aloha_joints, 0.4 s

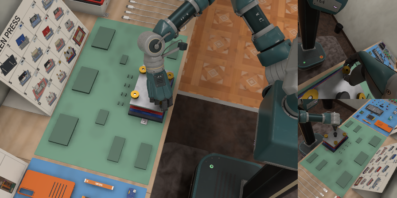R joints 124 37 -126 105 -28 62 97, 424 -42 84, 0 -2 -100, -54 84 -1, 19, tips 11 29 123, 25 63 125, 5 64 124, -10 43 56, -22 42 51. Torso joints 590. Base. Camera 351 498 1051, 11 -48 -87, -97 -26 2
[2.172, 0.646, -2.201, 1.831, -0.493, 1.080, 1.699, 0.20, 0.011, 0.029, 0.123, 0.025, 0.063, 0.125, 0.005, 0.064, 0.124, -0.010, 0.043, 0.056, -0.022, 0.042, 0.051, 0.590, 0.000, 0.000, 0.000]

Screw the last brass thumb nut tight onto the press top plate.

[2.485, 0.673, -2.505, 2.143, -0.690, 0.453, 2.568, 0.05, 0.021, 0.055, 0.113, 0.022, 0.049, 0.120, 0.006, 0.053, 0.120, -0.010, 0.043, 0.056, -0.021, 0.042, 0.051, 0.589, 0.000, 0.000, 0.000]
